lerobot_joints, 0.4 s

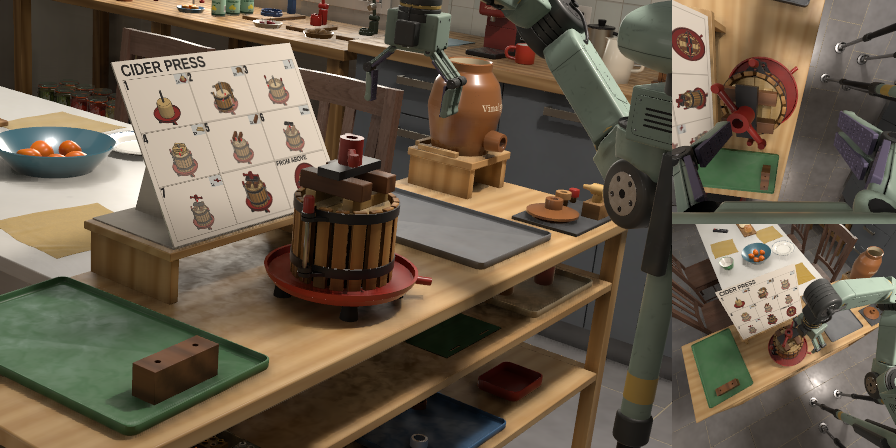R joints 19 124 -61 100 -50 107 167, 497 275 324, 1 1 -100, -94 -35 -2, 120. Torso joints 588. Base. Camera -631 1433 657, 70 -64 -31, -65 -75 8
{"j1.pos": 18.7, "j2.pos": 123.8, "j3.pos": -60.7, "j4.pos": 100.5, "j5.pos": -50.3, "j6.pos": 107.1, "j7.pos": 166.5, "grip.pos": 100, "t1.pos": 587.5, "forward.pos": 0.0, "left.pos": 0.0, "turn_left.pos": 0.0}

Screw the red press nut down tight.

{"j1.pos": 19.3, "j2.pos": 123.9, "j3.pos": -60.1, "j4.pos": 101.2, "j5.pos": -49.4, "j6.pos": 107.2, "j7.pos": 167.1, "grip.pos": 100, "t1.pos": 587.4, "forward.pos": 0.0, "left.pos": -0.1, "turn_left.pos": 0.0}
